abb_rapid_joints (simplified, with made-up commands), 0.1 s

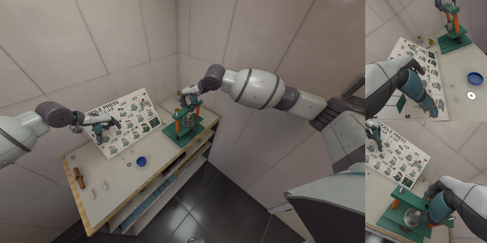R joints 72 58 -66 114 62 -62 26, 660 -202 1075, 0 1 -100, 87 49 1, 33, tips 21 33 153, 34 86 154, 10 86 153. L joints 71 65 -72 110 75 -50 1, 634 255 1010, -1 1 -100, -73 69 1, 75, tips 22 10 153, 21 -117 155, 9 -54 93. Torso joints 558. Base. Head -15 46. Camera 121 -21 1540, 67 -18 -72, -26 -97 0
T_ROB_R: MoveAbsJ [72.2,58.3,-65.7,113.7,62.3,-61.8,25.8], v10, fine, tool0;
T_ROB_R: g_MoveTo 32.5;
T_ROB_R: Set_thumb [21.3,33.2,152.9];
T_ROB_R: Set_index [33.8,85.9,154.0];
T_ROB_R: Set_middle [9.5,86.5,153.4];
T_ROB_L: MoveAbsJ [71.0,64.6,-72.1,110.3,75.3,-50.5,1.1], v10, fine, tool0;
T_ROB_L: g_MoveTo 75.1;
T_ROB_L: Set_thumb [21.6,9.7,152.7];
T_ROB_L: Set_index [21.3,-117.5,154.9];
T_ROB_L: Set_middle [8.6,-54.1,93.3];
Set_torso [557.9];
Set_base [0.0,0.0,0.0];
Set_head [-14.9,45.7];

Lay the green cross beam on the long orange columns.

T_ROB_R: MoveAbsJ [72.2,58.4,-65.6,113.8,62.4,-61.8,25.8], v20, fine, tool0;
T_ROB_R: g_MoveTo 32.9;
T_ROB_R: Set_thumb [21.1,33.5,152.7];
T_ROB_R: Set_index [33.8,86.9,154.0];
T_ROB_R: Set_middle [9.5,87.5,153.4];
T_ROB_L: MoveAbsJ [67.1,65.9,-73.2,113.7,69.5,-47.2,5.6], v300, fine, tool0;
T_ROB_L: g_MoveTo 61.3;
T_ROB_L: Set_thumb [21.6,-1.3,153.7];
T_ROB_L: Set_index [21.3,-107.5,154.9];
T_ROB_L: Set_middle [8.6,-54.0,93.2];
Set_base [0.1,-0.1,0.0];
